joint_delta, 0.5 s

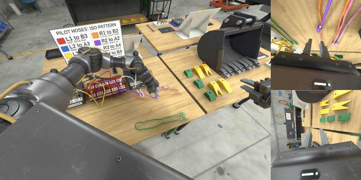R joints 79 65 -88 116 -21 -28 -20, 635 -302 305, 83 35 -44, -20 -56 -81, 27. L joints 72 27 -95 84 -44 -5 70, 584 74 71, 17 -51 -84, 94 33 -1, 27. Torso joints 804. Base. Head 25 53. Camera 118 31 691, 54 26 -80, 42 -91 0

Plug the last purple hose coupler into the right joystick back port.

L494501499497506496492500 E500500
